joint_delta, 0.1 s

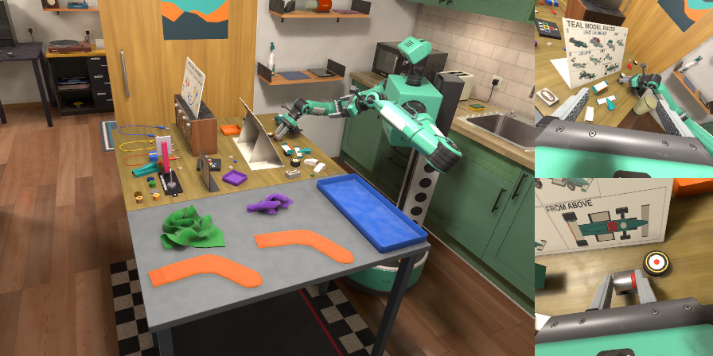R joints 51 27 -53 96 -140 70 24, 714 -85 40, 56 30 -77, 48 -88 0, 36. L joints 58 93 -31 143 94 -41 -132, 442 250 351, 69 -59 -42, -43 -80 43, 110. Torso joints 601. Base. Camera 648 1955 954, 5 -86 -51, -99 -9 6

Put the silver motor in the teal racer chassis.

R504500501502503505500497
